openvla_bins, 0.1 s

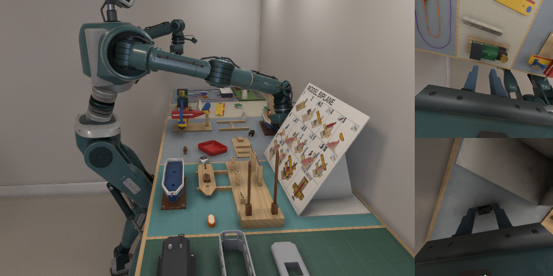R 307 18 1328, 15 97 19, -74 24 -62, 43. L -146 -375 1806, 2 94 35, 5 35 -94, 26. Base. Camera 500, -2 -94 -34

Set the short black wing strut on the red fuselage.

128 130 129 128 128 128 100 128 128 128 128 128 128 60 128 128 128
